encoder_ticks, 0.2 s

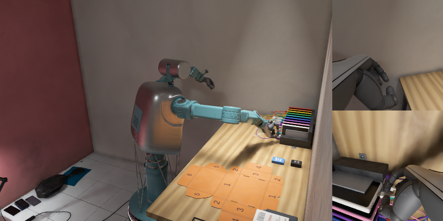R joints 119 64 -122 98 -135 31 66, 702 -395 81, 100 2 -3, -3 3 -100, 1, tips 18 35 106, 23 57 108, 7 45 64. L joints 128 39 -85 130 -116 102 -32, 535 126 249, 47 -39 -79, -64 -76 0, 6, tips 18 -32 107, 18 -62 108, 6 -43 74. Torso joints 154. Base. Camera -481 -1618 804, 32 89 -34, 93 -35 -5
3402,2773,662,3162,510,2402,2797,1,18,35,106,23,57,108,7,45,64,3506,2493,1076,3529,728,3208,1687,6,18,-32,107,18,-62,108,6,-43,74,154,0,0,2048

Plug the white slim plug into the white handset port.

3403,2772,661,3156,516,2398,2792,0,22,60,89,24,33,89,7,44,64,3506,2493,1075,3528,728,3207,1687,5,18,-32,106,18,-62,108,6,-44,75,154,0,0,2048
